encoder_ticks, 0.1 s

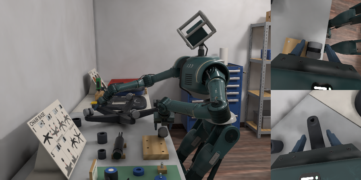R joints 64 35 -69 60 -153 69 76, 679 -396 821, 50 -47 -73, -69 -73 -1, 70. L joints 39 65 -59 128 -91 63 -48, 310 144 823, -9 -56 -82, -99 15 0, 71. Torso joints 343. Base. Camera 647 1493 1326, -13 -97 -20, -99 14 -3
2780,2449,1263,2731,312,2831,2910,70,2490,2791,1376,3500,1017,2769,1500,71,343,0,0,2048

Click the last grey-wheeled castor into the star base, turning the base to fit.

2785,2444,1224,2706,324,2799,2929,70,2463,2779,1358,3476,989,2743,1479,71,343,0,0,2048
